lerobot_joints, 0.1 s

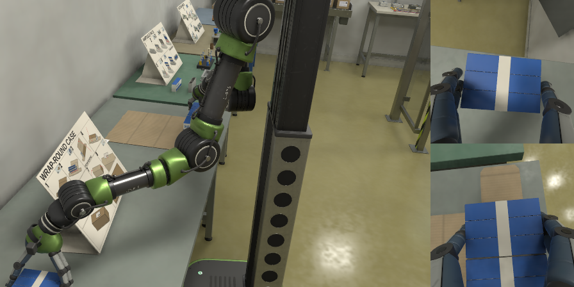R joints 77 -27 113 36 -52 87, 182 -529 78, -7 -47 -88, -99 14 0, 110, tips 0 -63 147, 12 64 148, -12 65 147. L joints 33 13 74 11 -40 125, 548 567 75, 5 47 -88, 99 -11 0, 126, tips 0 76 146, 12 -74 147, -12 -74 147. Torso joints 794. Base. Camera 156 1288 908, -2 -87 -49, -100 -1 6
{"right_j1.pos": 76.5, "right_j2.pos": -27.3, "right_j3.pos": 113.4, "right_j4.pos": 36.0, "right_j5.pos": -51.8, "right_j6.pos": 87.2, "right_grip.pos": 87, "right_thumb_x.pos": 0.0, "right_thumb_y.pos": -62.5, "right_thumb_z.pos": 146.9, "right_index_x.pos": 11.5, "right_index_y.pos": 64.1, "right_index_z.pos": 147.8, "right_middle_x.pos": -11.5, "right_middle_y.pos": 64.8, "right_middle_z.pos": 147.5, "left_j1.pos": 32.8, "left_j2.pos": 12.6, "left_j3.pos": 74.5, "left_j4.pos": 11.1, "left_j5.pos": -40.4, "left_j6.pos": 125.3, "left_grip.pos": 100, "left_thumb_x.pos": 0.0, "left_thumb_y.pos": 75.5, "left_thumb_z.pos": 145.7, "left_index_x.pos": 11.5, "left_index_y.pos": -74.1, "left_index_z.pos": 146.5, "left_middle_x.pos": -11.5, "left_middle_y.pos": -73.5, "left_middle_z.pos": 147.1, "t1.pos": 794.4, "forward.pos": 0.0, "left.pos": 0.0, "turn_left.pos": 0.0}

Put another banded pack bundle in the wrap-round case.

{"right_j1.pos": 76.6, "right_j2.pos": -27.2, "right_j3.pos": 113.1, "right_j4.pos": 36.3, "right_j5.pos": -51.8, "right_j6.pos": 87.0, "right_grip.pos": 100, "right_thumb_x.pos": 0.0, "right_thumb_y.pos": -75.2, "right_thumb_z.pos": 145.6, "right_index_x.pos": 11.5, "right_index_y.pos": 72.4, "right_index_z.pos": 146.8, "right_middle_x.pos": -11.5, "right_middle_y.pos": 73.0, "right_middle_z.pos": 146.3, "left_j1.pos": 32.8, "left_j2.pos": 12.6, "left_j3.pos": 74.5, "left_j4.pos": 11.0, "left_j5.pos": -40.4, "left_j6.pos": 125.3, "left_grip.pos": 100, "left_thumb_x.pos": 0.0, "left_thumb_y.pos": 75.4, "left_thumb_z.pos": 145.7, "left_index_x.pos": 11.5, "left_index_y.pos": -73.9, "left_index_z.pos": 146.6, "left_middle_x.pos": -11.5, "left_middle_y.pos": -73.5, "left_middle_z.pos": 147.2, "t1.pos": 794.3, "forward.pos": 0.2, "left.pos": 0.1, "turn_left.pos": 0.0}
